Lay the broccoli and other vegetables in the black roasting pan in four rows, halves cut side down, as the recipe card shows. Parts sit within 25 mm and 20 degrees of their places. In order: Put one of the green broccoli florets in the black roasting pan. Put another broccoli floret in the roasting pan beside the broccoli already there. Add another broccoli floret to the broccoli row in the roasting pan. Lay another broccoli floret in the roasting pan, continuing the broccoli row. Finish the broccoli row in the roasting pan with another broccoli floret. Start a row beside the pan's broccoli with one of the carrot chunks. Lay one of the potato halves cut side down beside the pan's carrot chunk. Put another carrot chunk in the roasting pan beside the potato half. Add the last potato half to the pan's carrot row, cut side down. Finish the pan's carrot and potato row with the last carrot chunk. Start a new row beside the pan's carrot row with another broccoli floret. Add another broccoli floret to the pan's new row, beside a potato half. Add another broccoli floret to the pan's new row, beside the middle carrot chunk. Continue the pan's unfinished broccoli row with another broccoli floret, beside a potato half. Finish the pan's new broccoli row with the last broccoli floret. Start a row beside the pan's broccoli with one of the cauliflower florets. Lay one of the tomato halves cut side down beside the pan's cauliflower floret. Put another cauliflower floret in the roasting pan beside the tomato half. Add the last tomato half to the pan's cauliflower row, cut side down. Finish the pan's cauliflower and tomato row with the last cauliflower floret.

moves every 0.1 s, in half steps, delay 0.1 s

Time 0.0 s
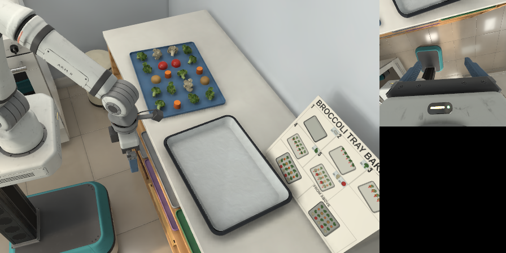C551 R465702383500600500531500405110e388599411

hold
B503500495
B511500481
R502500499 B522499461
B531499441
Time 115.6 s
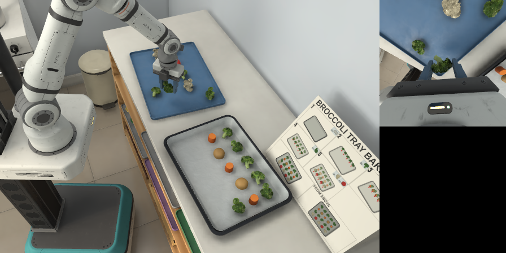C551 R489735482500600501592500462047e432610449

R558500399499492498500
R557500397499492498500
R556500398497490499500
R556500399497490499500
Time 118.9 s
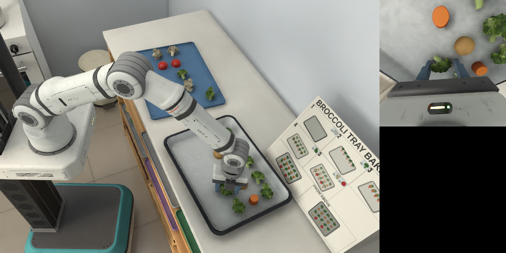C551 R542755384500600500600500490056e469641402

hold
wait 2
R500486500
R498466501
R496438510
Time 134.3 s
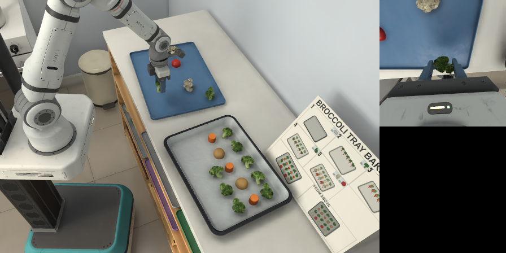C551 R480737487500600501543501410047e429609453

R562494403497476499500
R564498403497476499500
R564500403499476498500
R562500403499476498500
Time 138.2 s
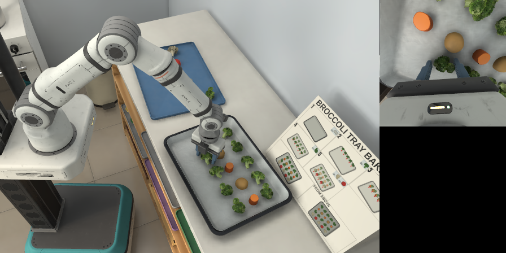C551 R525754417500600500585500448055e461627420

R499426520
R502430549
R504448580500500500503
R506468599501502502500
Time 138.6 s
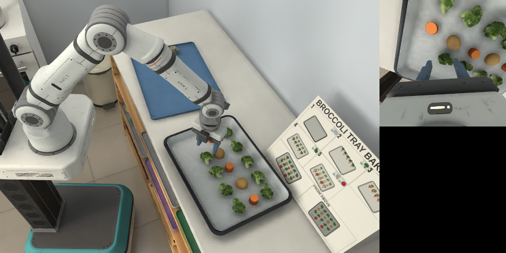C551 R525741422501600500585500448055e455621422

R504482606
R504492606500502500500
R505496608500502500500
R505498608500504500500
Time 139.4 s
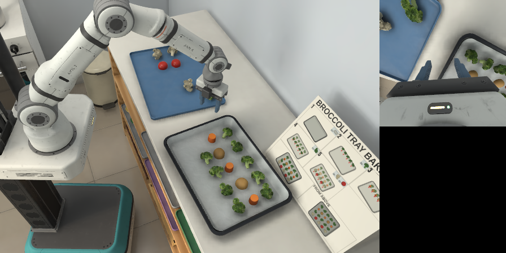C551 R528737469500600499584499445058e455626447

R506510605502504499500
R505516597
R503520583501502502500
R502518558
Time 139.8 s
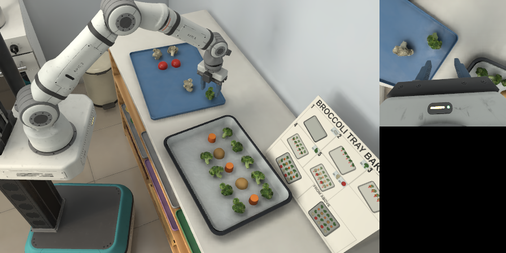C551 R529739489500600500582499443058e457631455

R501516534502502499500
R500510517
R501506508
hold
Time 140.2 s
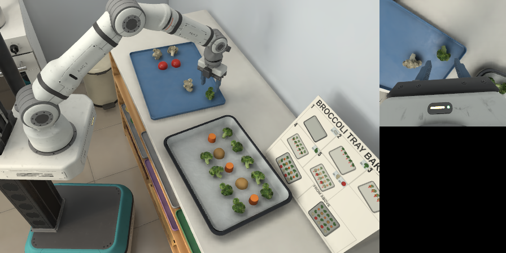C551 R530742498500600500582500442058e459636460

hold
hold
R503516497500498500500
R505534496
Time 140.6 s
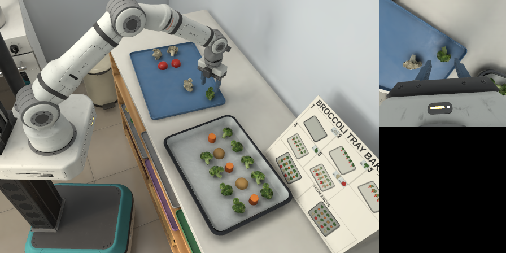C551 R530743498500600500582500442058e459636460

R505540496500498500500
R503532497500498500500
R499526498
R500524500
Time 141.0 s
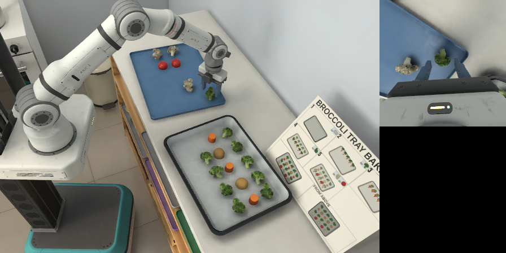C551 R531750497500600500583500444058e462640461

R500522500
R500516500500500500478
R500510500
hold
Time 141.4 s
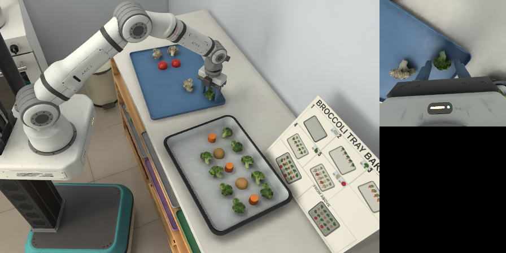C551 R531755497500600500583500444058e463642462

hold
hold
hold
hold
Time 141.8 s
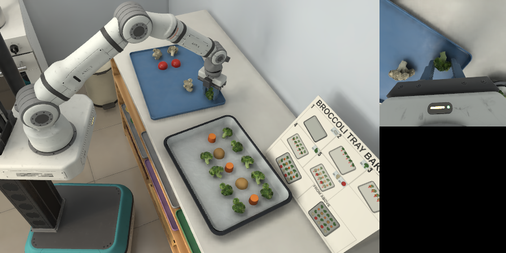C551 R531755497500600500583500444041e463642462

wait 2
R500486500
R499470498
R498442494
R495424483
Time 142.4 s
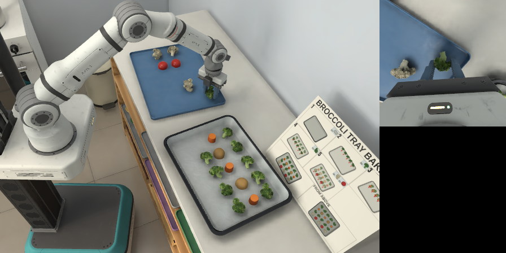C551 R531751497500600500583500444040e461639461

R490426454
R483442425
R479464405
R478480397
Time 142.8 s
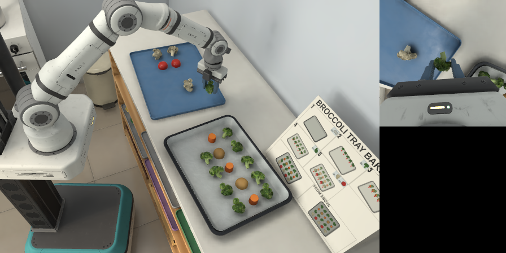C551 R529738488500600500583500444040e457630454

R477492395498502501500
R476496393
R476500393
R477504395
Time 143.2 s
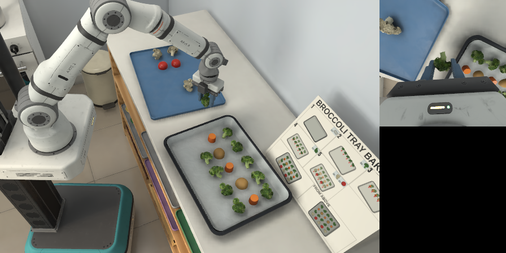C551 R524735466500600500582500443040e452621443

R479508394500502500500
R478512397
R481518411498502501500
R484524429
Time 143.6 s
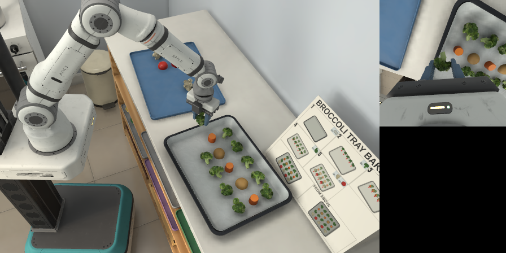C551 R519737443500600501582500442040e449617432

R489524453
R495518472
R497510488
hold
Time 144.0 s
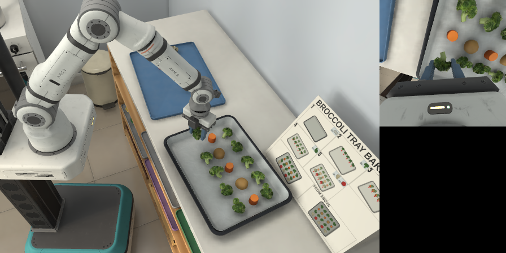C551 R516741432500600500581500442040e450617427

hold
hold
R499520498
R498540496
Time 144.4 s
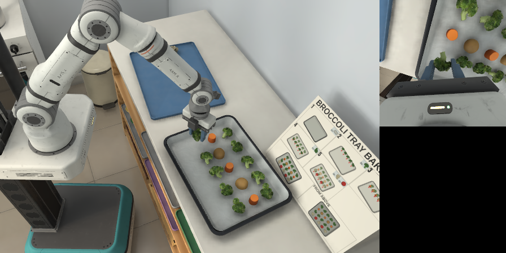C551 R516742432500600500581500442040e450617427

R498552496
R500548500
R500538500
R500524500499500498510
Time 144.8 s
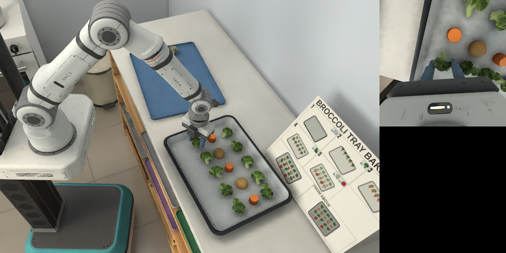C551 R516753431499600500581500442040e457623427

R500512500499500498509
hold
R500502500
hold
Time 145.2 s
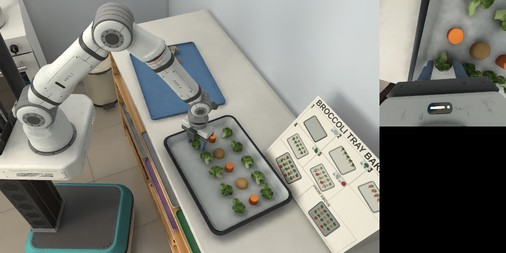C551 R516755431500600500581500442049e457624428

hold
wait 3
R500484500
R499464503
R496438510
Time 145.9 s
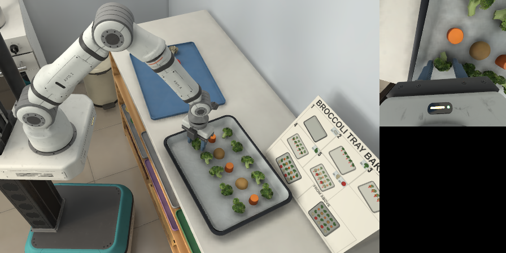C551 R516754431500600500581500442049e457623428

R492422527
R485430560501496502500
R480450590501492502517
R479472608500486500500
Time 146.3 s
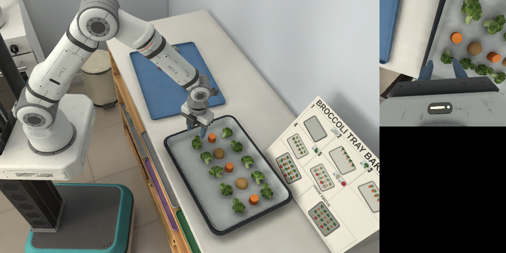C551 R514740438500600500582500443049e448616430

R477486613500484500500
R477494613500482500500
R477498613503482501500
R477500613503482501500
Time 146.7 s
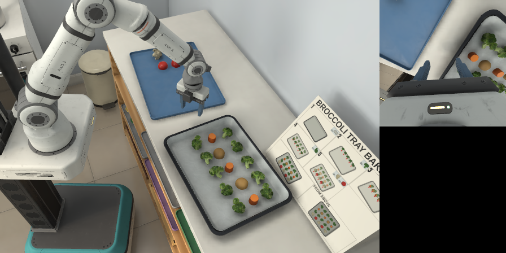C551 R510736461500600499588499452066e444615441

R474500612500482500500
R475500614500482500500
R475500614502482499500
R476500611503482501500
